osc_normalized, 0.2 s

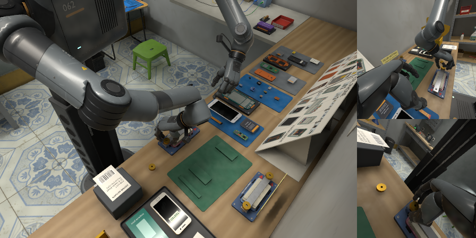R 351 29 59, -4 1 -100, -99 -15 4, 31, tips 16 23 123, 26 70 124, 6 71 124, -13 40 67. L 430 264 187, -37 -28 -88, -61 79 0, 38, tips 17 -9 124, 27 -83 125, 6 -44 75, -13 -40 67. Base. Camera 682 -430 819, -35 57 -75, 84 54 2

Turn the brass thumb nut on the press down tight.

[-0.002, -0.001, -0.003, -0.004, 0.004, 0.644, 0.36, 0.000, 0.000, 0.000, 0.000, 0.000, 0.000, 0.000, 0.000, 0.000, 0.000, 0.000, 0.000, 0.000, 0.000, 0.000, 0.000, 0.000, 0.000, 0.21, 0.000, 0.000, 0.000, 0.000, 0.000, 0.000, 0.000, 0.000, 0.000, 0.000, 0.000, 0.000, 0.000, 0.000, 0.000]
